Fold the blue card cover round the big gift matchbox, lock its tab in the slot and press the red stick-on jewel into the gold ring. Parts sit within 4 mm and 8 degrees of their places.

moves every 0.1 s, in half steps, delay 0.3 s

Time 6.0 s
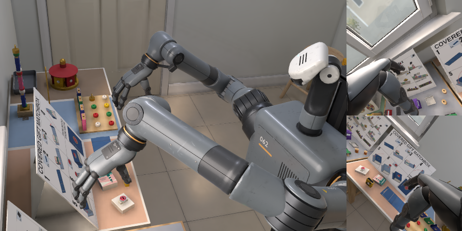C535 R481699546499600500412499453096t517487622i529606624m506607625r482607621e569704584 L473674419500600500589500546096t517513622i529394623m506393625r482393621e567639378

hold
B496500500
B484500500
B469500500
B456500499
B448500499
B444500499
B446500500
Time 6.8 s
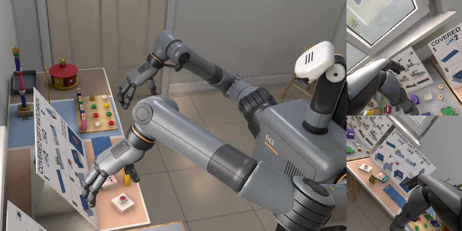C535 R488699550500600500412500453096t517487622i529606623m506607625r482607621e575704587 L480675423501600500589499546096t517513622i529394623m506393625r482393621e573639381

B452500500
B462500500
B476500500
B491500499
B499500495
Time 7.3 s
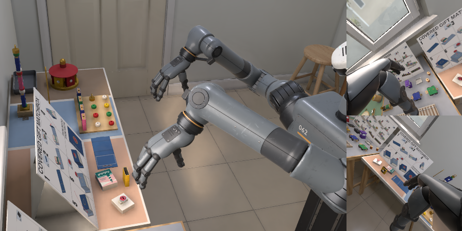C535 R515699564499600500412499453096t517487622i529606623m506607625r482607621e601704601 L507674438500600500589500546096t517513622i529394623m506393625r482393621e598639395

B501500487
B500500476
R506498506 B500500466
L503496506 B500500458
L499500504 B500500450
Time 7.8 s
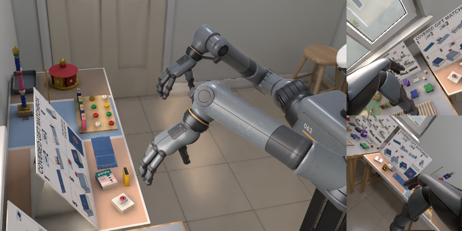C535 R519699568500600500411500455096t517487622i529606623m506607625r482607621e608704604 L508675442500600500590500544096t517513622i529394623m506393625r482393621e602639398

B500500444
R501500501 B500500438
L501498501 B500500433
B500500427
B500500424
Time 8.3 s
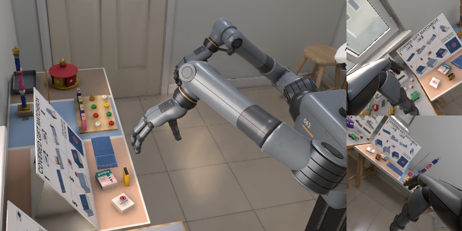C535 R535699591499600500404500472096t517487622i529606623m506607625r482607621e627704610 L502674470500600500596500527096t517513622i529394623m506393625r482393621e587639408

B500500422
B500500420
R503498500 B500500418
B500500419
B500500420
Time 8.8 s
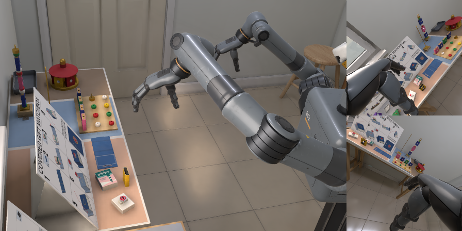C535 R568699620499600500400499500096t517487622i529606623m506607625r482607621e660704612 L501674513500600500600500498096t517513622i529394623m506393625r482393621e566639429

B500500424
R499500499 B500500428
B500500433
B500500438
B500500445
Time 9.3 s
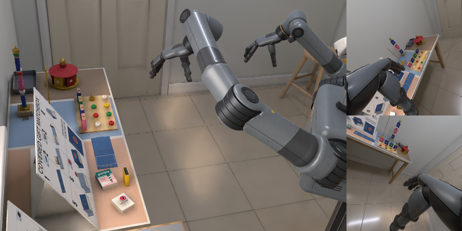C535 R610699639499600500405499530096t517487622i529606623m506607625r482607621e696704603 L514674557500600500595500469096t517513622i529394623m506393625r482393621e551639458

B500500453
B500500460
R497498497 L497500497 B500500468
B500500477
R497500500 B500500487
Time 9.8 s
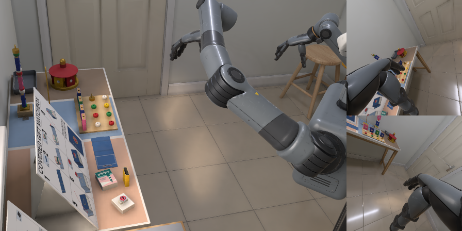C535 R642699645499600500413499550096t517487622i529606623m506607625r482607621e719704591 L531674585500600500586500449096t517513622i529394623m506393625r482393621e545639481

R497500500 L499500496 B501500497
B503500508
B508500520
B514501533
R493500501 L494502500 B520501544
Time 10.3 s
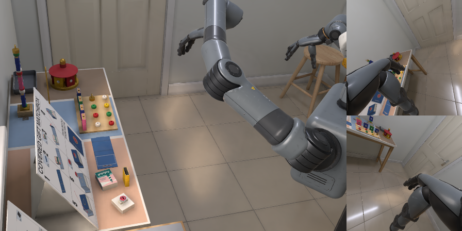C535 R651699645499600500417499555096t517487622i529606623m506607625r482607621e727704585 L536674592500600500583500444096t517513622i529394623m506393625r482393621e544639489

R492500500 B524501554
L493502499 B528502560
B531502568
R496500499 L497502497 B533502571
B534503574
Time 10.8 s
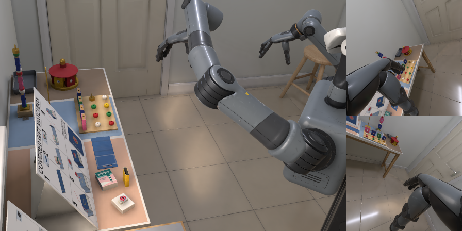C535 R618699648499600500409499542096t517487622i529606623m506607625r482607621e706704599 L513674577500600500590500457096t517513622i529394623m506393625r482393621e538639479

B535503576
B534503573
B532502568
B529502563
B526502556
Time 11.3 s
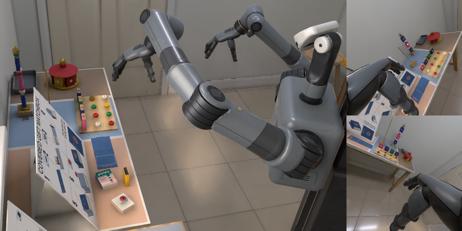C535 R559699641499600500401499514096t517487622i529606623m506607625r482607621e658703618 L478674543500600500599500485096t517513622i529394623m506393625r482393621e530639456

R503498500 B522501547
L503498500 B517501535
B512501525
R506500503 L504496504 B506501514
L504496504
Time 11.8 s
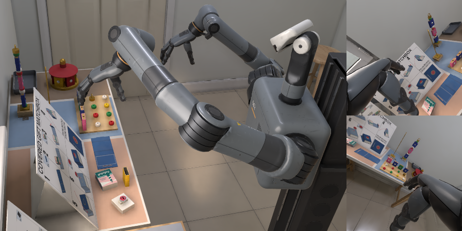C535 R516699624500600500400500492096t517487622i529606623m506607625r482607621e615703624 L458674511500600500600500506096t517513622i529394623m506393625r482393621e528639436

R506498503 L504498504
hold
hold
hold
hold
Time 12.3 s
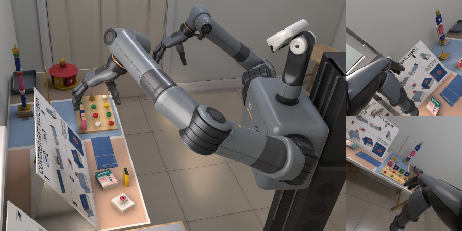C535 R510699621499600500401499489096t517487622i529606623m506607625r482607621e607704623 L457674506500600500600500510096t517513622i529394623m506393625r482393621e528639433

hold
hold
hold
B500500500
Lt517491502i501493497m500497500
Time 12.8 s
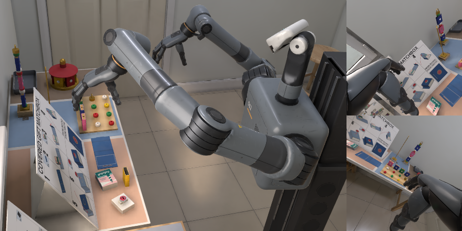C535 R510699620499600500401499489096t517487622i529606623m506607625r482607621e607704623 L457674506500600500600500510096t517513622i529394623m506393625r482393621e528639433

Lt548462497i502482491m500484497r499493497
Lt560431480i503470480m500468489r498480491
Lt540412460i503471477m500468485r497474486
Lt498417454i502482484m500472481r497473482
Lt479446469i501494493m500486489r498485489
Lt484479488i500497496m500493494r499491491
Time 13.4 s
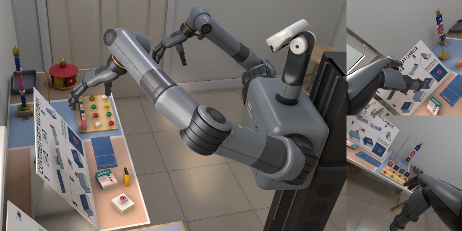C535 R510699620499600500401499489096t517487622i529606623m506607625r482607621e606704623 L456674506500600500600500510080t574467614i532371611m506370619r481380616e529639433

Lt492497502i500502502m500507506r500498497
Lt494507511i499509509m500553521r503524515
Lt486513516i497523519m500599499r507577514
Lt478518515i497526518m500596458r509601476
Lt479515509m500557441r506575443
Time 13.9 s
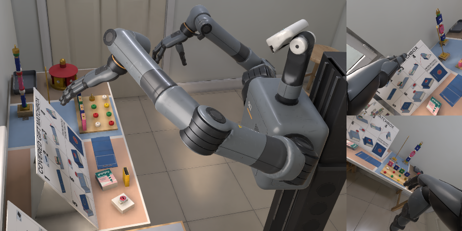C535 R510699620499600500401499489096t517487622i529606623m506607625r482607621e607704623 L456674506500600500600500510027t563401577i533360600m506355609r479359600e528639433

Lt485510504i499511505
Lt493506501
Lt497503502m500500495r500499493
R497502494500498500500t500502501i500498501m500497500r500497500 L503504500t499502501
R487508468500484500500t500504501m500499500r500496500 L523526500499500504500
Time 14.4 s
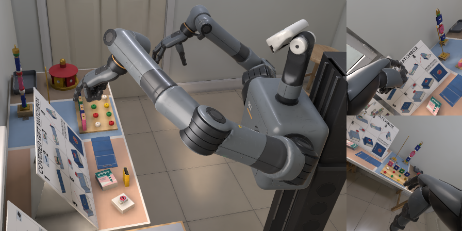C535 R510699620499600500401499489096t517487622i529606623m506607625r482607621e607704623 L456674506500600500600500510000t537420594i530389620m506460568r487463563e528639433

R477516438500470500500t500515504i500492503m500496501 L544550498500500508500t499500499
R468522418500460500500t500503501i500497501m500499500 L555566495500498511500
R462524407500456500500t500498500i500499500m500498500 L562576494499498513500
R461524406500454500500i500503499 L562578497497500511500
R461526406499454501500 L564578498497500511500
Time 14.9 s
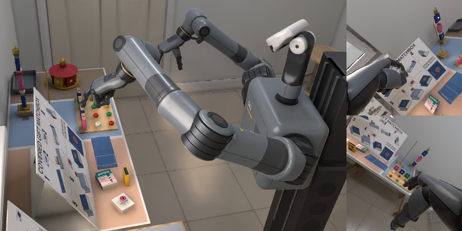C535 R507702611500600500404500473091t517495624i529601625m506604625r482603621e604703624 L463682506495600500599504510000t535423595i530390620m506460565r487462559e529639429

R461526406499454501500e446470515 L565578497497498511500
R462526404499454501500e441460515 L565578497499498513500
R462526404499454501500 L564576498499500513500
R461526406497454500500 L564576498497500511500
R461524406497454500500 L564576498497498511500
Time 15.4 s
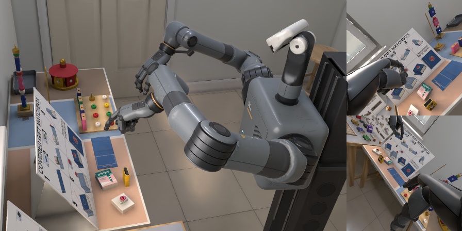C535 R496709585500600501425500434094t517491623i528600625m506603625r482603621e592698628 L480703505483599498598517511000t535423594i530390620m506460565r487462559e531641422

R462524410499456501500 L561576498497498511500
R462524416499458501500e409488484 L559572497499500510500
R462522418497460503500e405538471 L554566497499500510500
R462522413497458503500 L544564498499498510500
R461524406499456501500 L528562500
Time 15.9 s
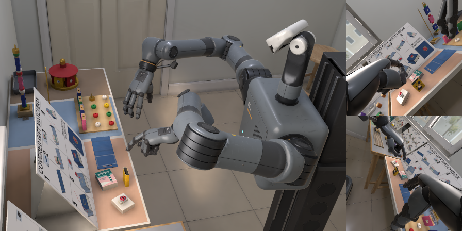C535 R486716559501600501459501409095t517490623i528600625m506603625r482603621e570683629 L497724504471596497595529511000t535423594i530390620m506460564r487462559e527646427

R461524403499454501500 L513550498
R462526401499454501500 L506538497500500500500
R462524401500454500500 L501522499
R462524404500454500500
R462524407499454501500
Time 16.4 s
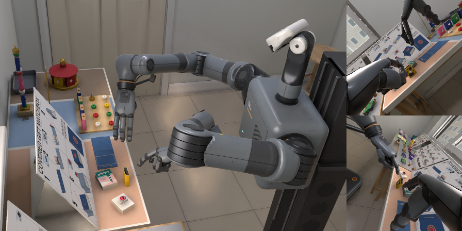C535 R476722534500600500501500400095t517490623i528600625m506603625r482603621e541695615 L505740504466594496593534512000t535423594i530390620m506460564r487462559e521655437

R464524408499456501500
R471530424499464501500
R480538449500476503500
R488540475500488503500
R497534492
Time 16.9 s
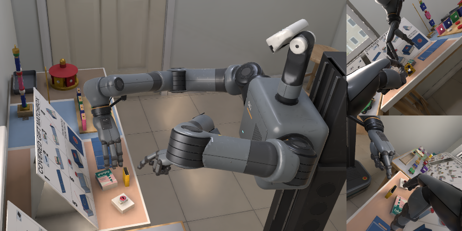C535 R465730508501600500543500410095t517490623i528600625m506603625r482603621e519700587 L505742504466594496593534512000t535423594i530390620m506460564r487462559e521656438

R500522500
hold
hold
hold
hold
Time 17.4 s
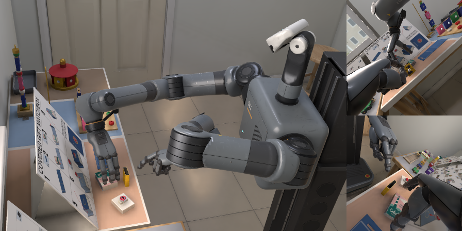C535 R463738503500600500550500414095t517490623i528600625m506603625r482603621e515701578 L506742504466594496593534512000t535423594i530390620m506460564r487462559e521656438

R503520503t500505501i500499500m500497500r500497500
R506542503i500498500m500495500r500495500
R504548501i500498499
R501540501t500508501m500499500
R500526500t500500499i501506498m500499500
R500512500t500501500i501506498
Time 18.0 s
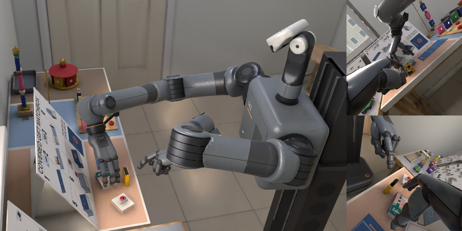C535 R464743503500600500550500413088t517494624i528596626m506601625r483600621e516704578 L506742504466594496593534512000t535423594i530390620m506460564r487462559e521656438

Rt500508501i500501500m500496500
Rt500498500i501505498m500499500
Ri501505498
hold
Rt500500499m500497500r500497500
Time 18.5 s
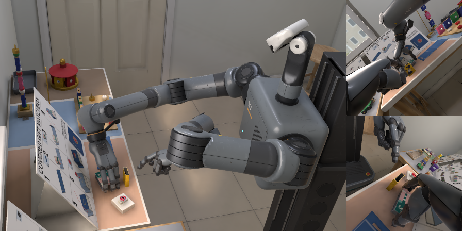C535 R464749504500600500550500413081t517499624i528595627m506598625r483598621e517706578 L505742504466594496593534512000t535423594i530390620m506460564r487462559e521656438

Rt500507500i500498498m500491500r501492500
Rt500511500i500495498m500488500r501488500
Rt500511500m500488500r501488500
Rt500507500i499493499m500493500r501489500
Rt500498500i499490500m500501500r500501500
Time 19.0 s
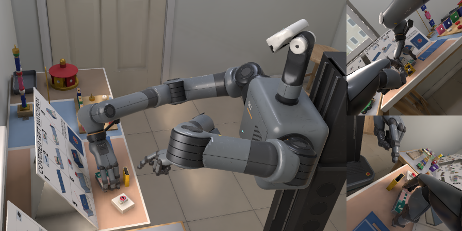C535 R464749504500600500550500413080t517499624i528596626m506594625r483595621e517706578 L506742504466594496593534512000t535423594i530390620m506460564r487462559e521656438

Rt499504500i500499500m500500499r500501500
Rt499510500i500500501m500499499r500500499
Rt500517500i500498500m500496499r500499500
Rt501515500i500494500m500495500r500498500
Ri499493500m500494500r500497500
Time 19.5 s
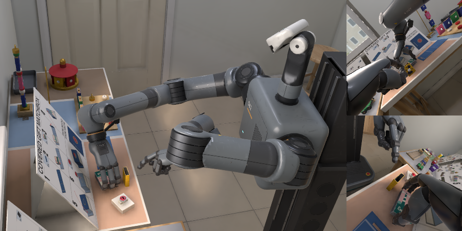C535 R464749504500600500550500413070t517501623i527586625m506588625r484587621e517706578 L506742504466594496593534512000t535423594i530390620m506460564r487462559e521656438

hold
hold
R500466500
R499438501500502500500
R499448507500516500500e500482523
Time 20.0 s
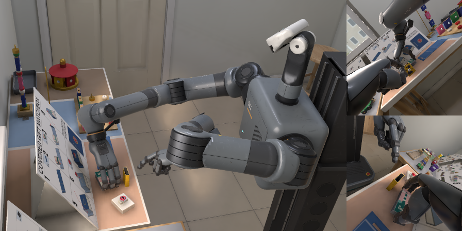C535 R464749504500600500550500413067t517504623i527588625m506588625r484588621e517706578 L505742504466594496593534512000t535423594i530390620m506460564r487462559e521656438

R499476513501532499500e512494537
R495492520500546500500
R493496524500554500500
R496498527500558500500
R495498528500560500500
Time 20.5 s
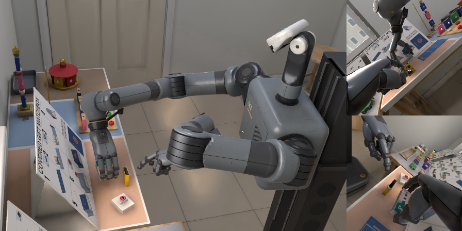C535 R463739506500600501534500406067t517504623i527588625m506588625r484588621e518703582 L506742503466594496593534512000t535423594i530390620m506460564r487462559e521656438

R495498528500560500500
R493498527500562500500
R493498527499562501500
R496498527500560500500
R496498527500562500500
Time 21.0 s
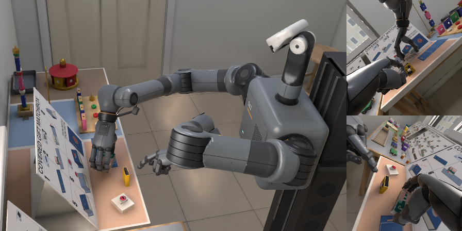C535 R461738513500600501478501402067t517504623i527588625m506588625r484588621e527705596 L505742504466594496593534512000t535423594i530390620m506460564r487462559e521656438

R493498527501562501500
R493498527500562500500
R495498526500560500500
R496498524501554501500
R496502521500546500500
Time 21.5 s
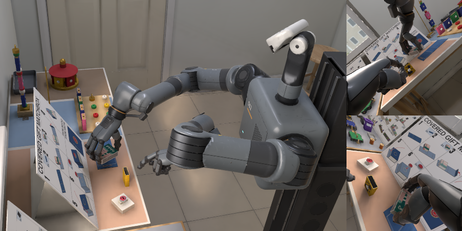C535 R460738521500600500427500431067t517504623i527588625m506588625r484588621e535707604 L506742504466594496593534512000t535423594i530390620m506460564r487462559e521656438

R497516514501532499500
R499532507501518499500
R500534503500508500500
R500528500
R500516500501500501500
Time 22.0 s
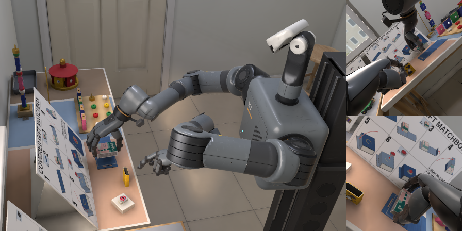C535 R458740526500600500406500467067t517504623i527588625m506588625r484588621e537711604 L506742504466594496593534512000t535423594i530390620m506460564r487462559e521656438

hold
hold
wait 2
R500508497500498500500
R500518497500496500500
R500518497
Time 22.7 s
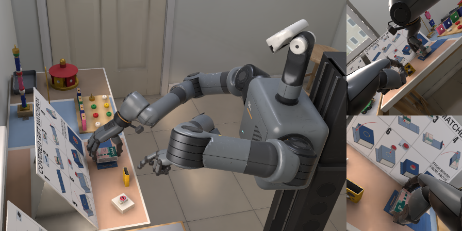C535 R458745527500600500405500469067t517504623i527588625m506588625r484588621e539714604 L505742504466594496593534512000t535423594i530390620m506460564r487462559e521656438

R500514500
hold
hold
hold
Rt500511500i500495500m500496500
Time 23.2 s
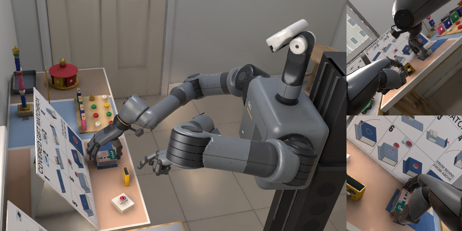C535 R458749526500600500405500468067t517504623i527588625m506588625r484588621e539715603 L505742504466594496593534512000t535423594i530390620m506460564r487462559e521656438

Rt500504500i500498500m500499500r500499500
Rt500499500i500501500m500501500r500501500
Rt500499500m500501500r500502500
Rt500498500i500502500m500502500r500502500
Rt500498500i500503500m500503500r500503500
Rt500495500i501506500m500506500r499507500
Rt500495500i501506500m500507500r499507500
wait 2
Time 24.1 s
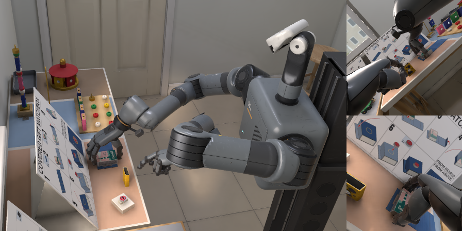C535 R458749526500600500405500468074t517501623i528591625m506591625r483591621e539715603 L506742504466594496593534512000t535423594i530390620m506460564r487462559e521656438

R500496497
R500474500
R500452503500498500500
R497458511496486501500e502472521
R493476521490470504500 L499500504
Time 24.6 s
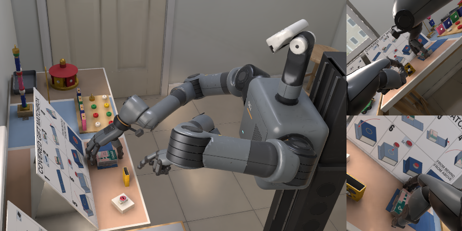C535 R458748526500600500405500468084t517496623i528596625m506597625r483597621e539715603 L505742504466594496593534512000t535423594i530390620m506460564r487462559e521656438

R490492533486456506500 L486504531
R488498541483448506500 L472508560500500497500
R485500547480444506500 L463510578
R484500548479442507500 L458512585500502497500
R485498547479442507500e497498500 L460512587500502497500
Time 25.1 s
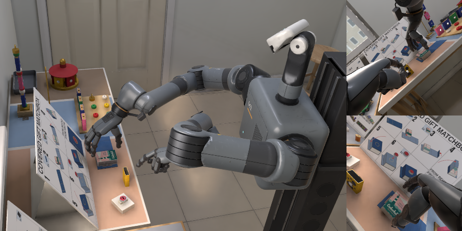C535 R457740531498600492417494445084t517496623i528596625m506597625r483597621e542708610 L503742508466594496593534512000t535423594i530390620m506460564r487462559e520657440

R483498545479440507500e483516480 L458510588501500496500
R483500545477440509500 L457512587
R483500545477440509500 L451514584501502499500
R483500543482440507500 L443516570503502497500
R485500538483444506500 L435520549503500494500
